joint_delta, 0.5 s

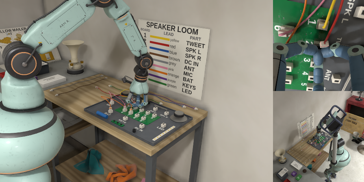R joints 18 43 103 18 33 -14, 464 -124 22, -1 15 -99, 94 -33 -6, 0, tips 0 -10 132, 5 9 132, -2 1 129. Torso joints 306. Base. Camera -412 -900 603, 69 61 -39, 67 -74 2

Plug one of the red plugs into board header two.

R500500499500500500500t500508500i495491500m501499503 B500500500
